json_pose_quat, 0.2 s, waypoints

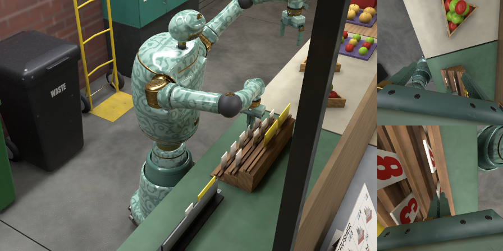R 416 9 86, 0 -1 -100, -98 17 0, 3. L 494 339 397, 0 0 -100, 78 -62 0, 110. Base. Camera 749 -1607 1297, -30 75 -60, 93 37 0
{"right": {"position": [0.416, 0.009, 0.086], "rotation": [0.002, 0.642, -0.766, 0.004], "gripper": 0.003}, "left": {"position": [0.494, 0.339, 0.397], "rotation": [0.001, 0.901, 0.433, 0.002], "gripper": 0.110}, "base": [0.000, 0.000, 0.000]}

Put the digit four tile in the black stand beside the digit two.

{"right": {"position": [0.416, 0.009, 0.098], "rotation": [0.002, 0.642, -0.767, 0.004], "gripper": 0.000}}
